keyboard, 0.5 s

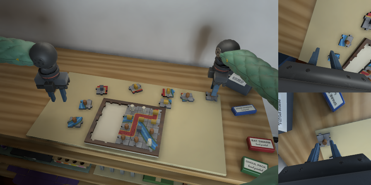R 346 674 703, 0 100 0, -20 0 -98, 34. L -312 637 606, 0 100 0, 100 0 0, 34. Camera 733, 1 70 71, 100 -2 0

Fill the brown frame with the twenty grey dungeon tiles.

R> f22
